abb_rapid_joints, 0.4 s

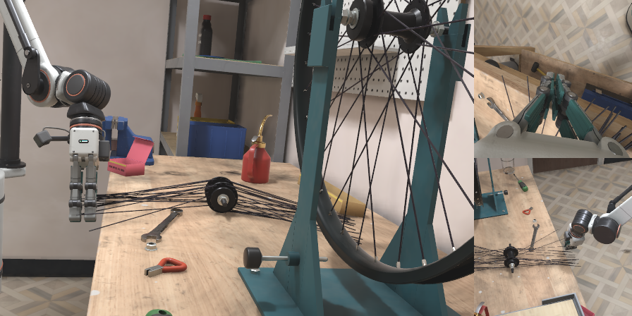R joints -5 18 146 -19 72 -36, 564 -26 -4, 34 -28 -90, -62 66 -43, 5. Torso joints 18. Camera 1303 -673 275, -52 84 -15, 84 54 10
MoveAbsJ [-5.4,18.5,145.5,-18.8,71.9,-35.6], vmax, fine, tool0;
g_MoveTo 4.9;
Set_torso [18.2];

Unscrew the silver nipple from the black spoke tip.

MoveAbsJ [-9.7,19.8,151.6,-29.8,67.6,-26.5], vmax, fine, tool0;
g_MoveTo 19.9;
